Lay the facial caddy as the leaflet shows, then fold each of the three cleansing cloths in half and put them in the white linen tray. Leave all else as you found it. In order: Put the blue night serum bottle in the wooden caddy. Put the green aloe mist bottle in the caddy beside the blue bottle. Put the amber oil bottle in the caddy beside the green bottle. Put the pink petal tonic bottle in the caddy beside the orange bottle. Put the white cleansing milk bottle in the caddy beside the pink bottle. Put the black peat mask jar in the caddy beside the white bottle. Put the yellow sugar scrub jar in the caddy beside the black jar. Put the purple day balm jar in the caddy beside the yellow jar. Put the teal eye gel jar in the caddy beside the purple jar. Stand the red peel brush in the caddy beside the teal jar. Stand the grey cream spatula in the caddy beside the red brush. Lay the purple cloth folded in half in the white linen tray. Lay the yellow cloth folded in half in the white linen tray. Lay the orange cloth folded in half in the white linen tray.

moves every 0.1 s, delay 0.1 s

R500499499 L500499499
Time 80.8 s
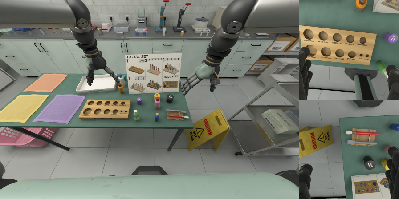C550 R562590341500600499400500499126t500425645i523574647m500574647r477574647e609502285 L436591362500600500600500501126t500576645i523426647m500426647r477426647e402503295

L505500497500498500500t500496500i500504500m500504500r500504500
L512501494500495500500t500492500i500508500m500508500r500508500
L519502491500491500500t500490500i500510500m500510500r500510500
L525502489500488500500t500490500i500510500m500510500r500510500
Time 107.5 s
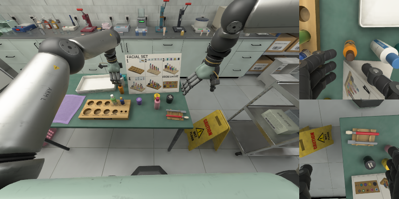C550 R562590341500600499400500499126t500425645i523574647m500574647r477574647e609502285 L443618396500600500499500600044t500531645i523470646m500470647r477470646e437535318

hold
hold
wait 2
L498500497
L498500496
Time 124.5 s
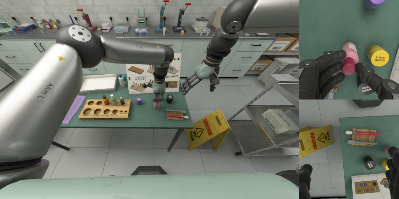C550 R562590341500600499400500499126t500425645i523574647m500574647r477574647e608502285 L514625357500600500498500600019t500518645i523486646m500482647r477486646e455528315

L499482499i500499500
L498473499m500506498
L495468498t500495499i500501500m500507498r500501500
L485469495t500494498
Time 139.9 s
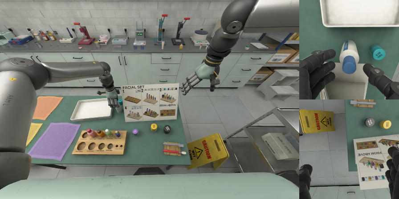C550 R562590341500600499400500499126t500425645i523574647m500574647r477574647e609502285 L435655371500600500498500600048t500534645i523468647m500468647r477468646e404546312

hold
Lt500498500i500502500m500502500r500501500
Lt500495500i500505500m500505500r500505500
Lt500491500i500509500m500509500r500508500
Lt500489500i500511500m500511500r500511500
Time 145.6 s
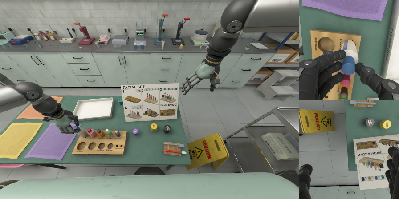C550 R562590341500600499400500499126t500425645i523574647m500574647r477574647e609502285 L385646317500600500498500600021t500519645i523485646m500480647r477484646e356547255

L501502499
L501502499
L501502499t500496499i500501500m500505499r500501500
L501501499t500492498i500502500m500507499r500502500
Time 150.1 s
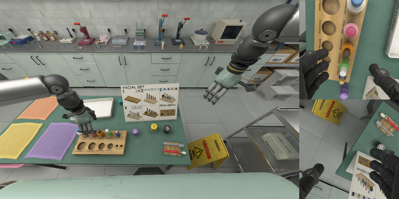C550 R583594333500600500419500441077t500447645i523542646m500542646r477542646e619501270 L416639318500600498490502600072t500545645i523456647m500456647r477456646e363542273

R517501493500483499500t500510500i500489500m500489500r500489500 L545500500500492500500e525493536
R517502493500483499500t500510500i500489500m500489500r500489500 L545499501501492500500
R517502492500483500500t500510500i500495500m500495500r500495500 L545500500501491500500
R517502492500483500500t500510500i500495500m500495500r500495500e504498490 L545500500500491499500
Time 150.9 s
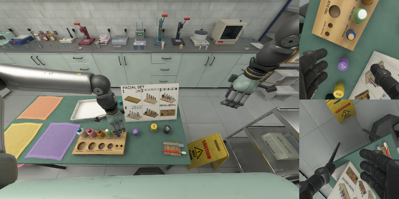C550 R598596327500600500459500409042t500466645i523526646m500526646r477526646e624501260 L456641318500600499465501594075t500547645i523455647m500455647r477454646e388539303

R519502491500483500500t500505500i500501500 L543505504500490499500
R519502491500483500500 L544505503501491500500
R520502490500484500500m500502500r500502500 L543504503501491500500
R521502490500484499500 L544505503501491500500e545503516
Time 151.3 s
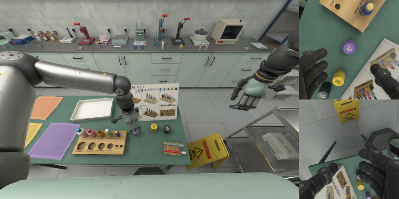C550 R606597324500600500484500401036t500472645i523526646m500525646r477525646e627503255 L475643320500600499452501588075t500547645i523455647m500455647r477454646e405542313

R519501491500487499500 L543505503501491499500e547492512
R514501493500491500500 L543505503500491499500e545496510
R507500495500495500500 L542504503500492500500e543504508
L542506502500492500500e542510506
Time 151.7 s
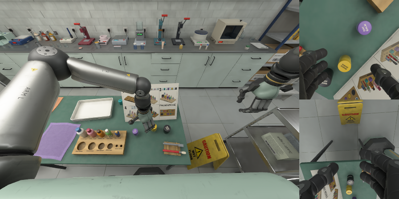C550 R614598321499600500501500400036t500472645i523526646m500526646r477526646e629505250 L494645322500600499440501580075t500547645i523455647m500455647r477454646e425541319

L542505503501492499500e541509503
L542505503501493499500
L544504503501494500500
L543505503501495500500
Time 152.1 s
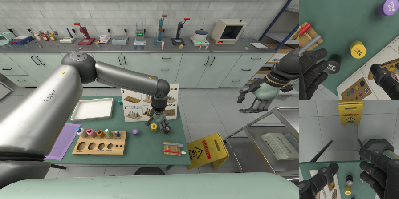C550 R614598321500600500502500400036t500472645i523526646m500526646r477526646e629505250 L514648323500600499432501573075t500547645i523455647m500455647r477454646e444545320

L542506503501496499500
L536509503
L523516502
L510522501500500500500
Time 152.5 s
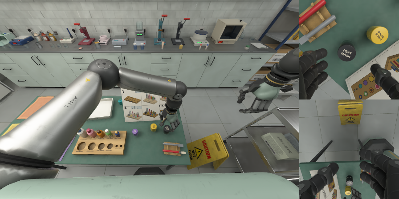C550 R614598321500600500502500400036t500472645i523526646m500526646r477526646e629505250 L530652324500600500428500570075t500547645i523455647m500455647r477454646e461550317

L502522499
L499516499
L498508499
L499502499
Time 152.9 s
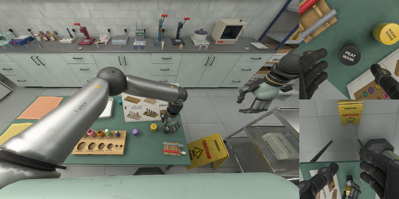C550 R614598321500600500502500400036t500472645i523526646m500526646r477526646e629505250 L532661325500600500428500570075t500547645i523455647m500455647r477454646e466556316

hold
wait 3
R498498498 L498499499
R498497498 L497499499
hold
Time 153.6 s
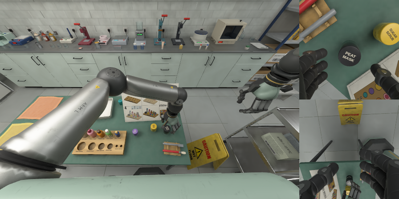C550 R614598321500600500502500400036t500472645i523526646m500526646r477526646e629505250 L532661325500600500428500570075t500547645i523455647m500455647r477454646e465556316

hold
hold
L499503499
L499507498
L499511498
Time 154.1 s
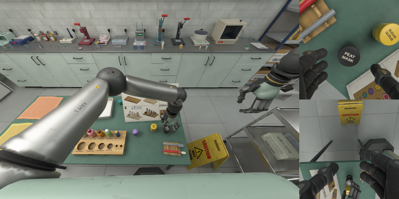C550 R614598321500600500502500400036t500472645i523526646m500526646r477526646e629505250 L532662325500600500428500570075t500547645i523455647m500455647r477454646e465557316

L500512499
L500514499
L499514498
L499513499
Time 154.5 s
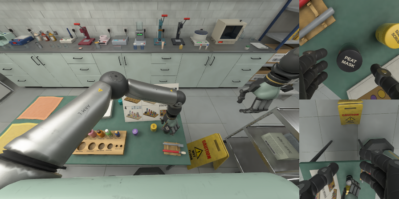C550 R614598321500600500502500400036t500472645i523526646m500526646r477526646e629505250 L532667325500600500428500570075t500547645i523455647m500455647r477454646e467560315

L499511499
L499509499
L499506499
hold
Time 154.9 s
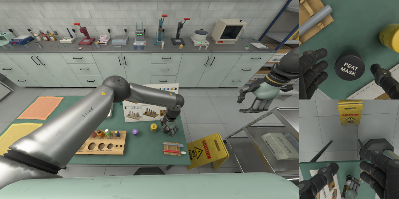C550 R614598321500600500502500400036t500472645i523526646m500526646r477526646e629505250 L532672325500600500428500570075t500547645i523455647m500455647r477454646e468564314

hold
Lt500498500i500502500m500501500r500502500
Lt500495500i500505500m500505500r500506500
Lt500491500i500509500m500508500r500509500
Lt500489500i500511500m500511500r500511500
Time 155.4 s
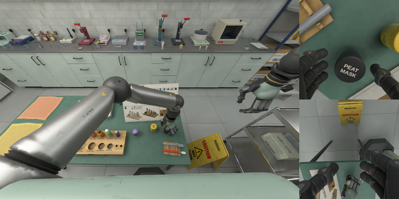C550 R614598321500600500502500400036t500472645i523526646m500526646r477526646e629505250 L532673324500600500428500570072t500546645i523456647m500456647r477456646e468564314

Lt500488500i500511500m500512500r500511500
Lt500497500i500501500m500501500r500502500
Lt500492499i500504500m500504500r500504500
Lt500487497i500506499m500506499r500506499
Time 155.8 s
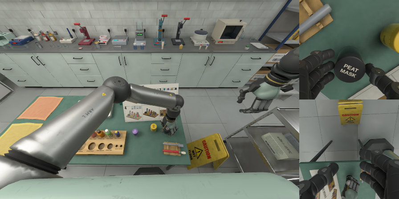C550 R614598321500600500502500400036t500472645i523526646m500526646r477526646e629505250 L532673325500600500428500570051t500535645i523467647m500467647r477467646e468564314

Lt500485497i500509499m500508499r500508499
Lm500508498
Lt500488497i500506499m500513497r500506499
Lt500491498m500511498
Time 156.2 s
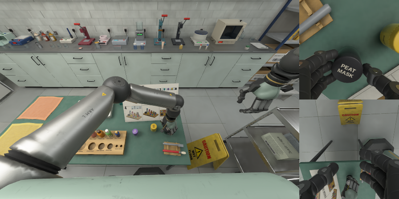C550 R614598321500600500502500400036t500472645i523526646m500526646r477526646e629505250 L532673325500600500428500570047t500530644i523473646m500465647r477473646e468564314

Lt500494499i500502500m500509499r500501500
Lt500496499i500500501m500508499r500499500
Lt500497500i500499501m500507500r500498501
L499498499t500499500i500498500m500506499r500498501
L499491499
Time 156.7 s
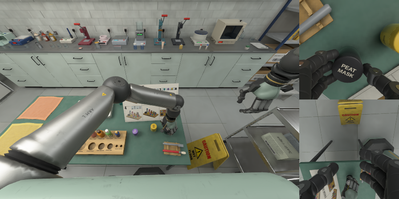C550 R614598321500600500502500400036t500472645i523526646m500526646r477526646e629505250 L532673324500600500428500570047t500531644i523474647m500466647r477474646e468564314

L499482499t500499500m500505499
L499473499r500499500
L496468498
L488468495t500497499m500506499
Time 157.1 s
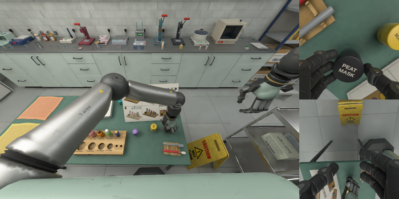C550 R614598321500600500502500400036t500472645i523526646m500526646r477526646e629505249 L532667324500600500428500570048t500532645i523472646m500467647r477472646e466560315

L479472491t500496499r500501500
L470483488i500501500
L465494485t500495499m500506499
L462499484
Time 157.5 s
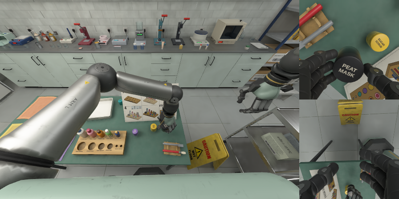C550 R614598321500600500502500400036t500472645i523526646m500526646r477526646e629505250 L524656321500600500428500570048t500532645i523472646m500467647r477472646e456553319

L462500484t500496499
L463500485e469496502
L462500485t500497500m500505500
L463500485i500499500
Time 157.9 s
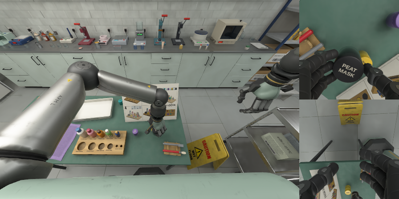C550 R614598321500600500502500400036t500472645i523526646m500526646r477526646e629505249 L506656314500600500428500570048t500532645i523473646m500467647r477473646e437552320

L463500485t500498500r500499500
L462500484500500500500m500505499
L462500484
L463500485m500504499
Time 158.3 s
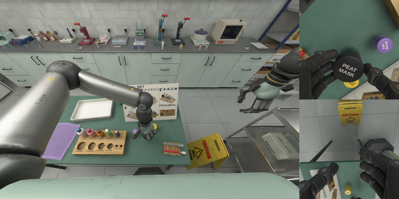C550 R614597321500600500502500400036t500472645i523526646m500526646r477526646e629505249 L492656309501600500428500570048t500532645i523472646m500467647r477472646e426552319

L463499485t500498499e468497492
L462499485e466497490
L462500485m500505499e466497488
L462501485t500495499i500501500m500506499r500501500
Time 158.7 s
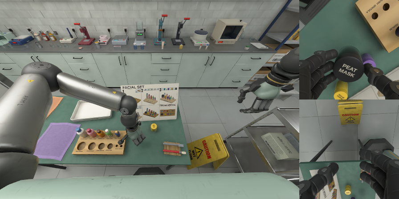C550 R614597321500600500502500400036t500472645i523526646m500526646r477526646e629505250 L474656302501600500428500570048t500533645i523472646m500467647r477472646e407551314

L463500486t500493499i500502500r500502500
L461500488m500507499
L460500491
L460500494t500496499m500506499
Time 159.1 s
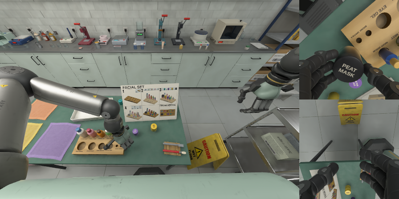C550 R614597321500600500502500400036t500472645i523526646m500526646r477526646e629505250 L459656298501600500428500570047t500532645i523473646m500467647r477473646e394551308

L459501496t500497500i500499500m500505499r500499500e461497468
L460501497t500498500i500498500e463495465
L460500498r500498500e464497461
L460500497t500498500e464507457
